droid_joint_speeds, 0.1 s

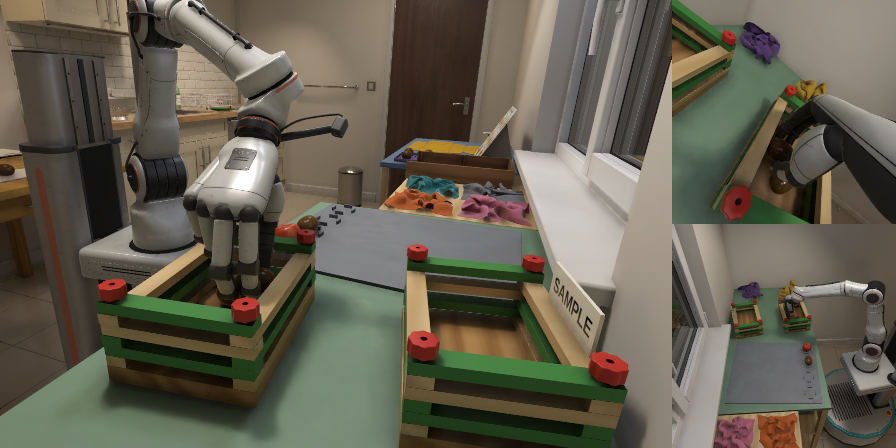R joints 35 9 103 -55 61 59, 480 -418 82, 0 0 -100, -1 -100 0, 39, tips 21 35 176, 34 95 179, 9 95 178, -14 61 79, -31 59 72. Torso joints 348. Base. Camera 689 -908 347, -18 93 -32, 98 20 4

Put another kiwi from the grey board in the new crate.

[0.00, 0.01, 0.03, -0.01, -0.03, 0.04, 0.82, 0.000, 0.000, 0.000, 0.000, 0.000, 0.000, 0.000, 0.000, 0.000, 0.000, 0.000, 0.000, 0.000, 0.000, 0.000, 0.000, 0.000, 0.000, 0.00]
